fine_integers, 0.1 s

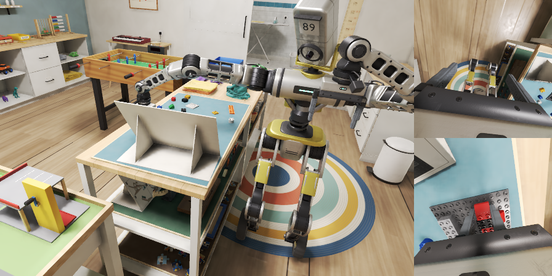R 161 -750 43, 0 0 -100, -9 -100 0, 30. L 398 67 347, 0 0 -100, 0 -100 0, 110. Base. Camera 1193 -65 667, -82 -27 -50, -34 94 5
16124,-75033,4329,31343,-1486,-16,3050,39795,6690,34662,31408,-2,0,11000,0,0,0

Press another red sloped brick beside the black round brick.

16093,-75007,4340,31353,-1512,-22,20,39792,6689,34660,31410,-4,-2,11000,-26,-1,-1
